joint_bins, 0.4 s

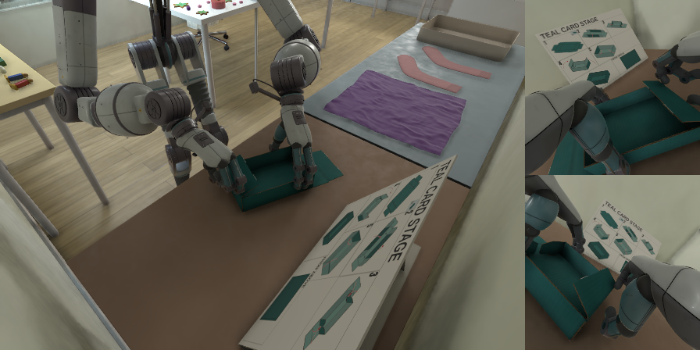R joints 25 22 -17 116 7 -56 19, 686 -158 46, 35 6 -94, 92 15 35, 27, tips 25 26 134, 24 92 136, 8 55 93. L joints 48 29 -45 108 21 -65 49, 696 15 39, 5 -26 -97, -99 11 -9, 119, tips 20 15 149, 29 -134 150, 5 -133 153. Torso joints 496. Base. Camera 1136 -378 596, -57 41 -71, 57 82 2

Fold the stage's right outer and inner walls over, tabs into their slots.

145 167 106 117 201 160 90 55 127 128 127 128 128 128 128 128 128 128 128 128 128 128 128 128 244 127 126 129 128 125 127 128 128 128 128 128 128 128
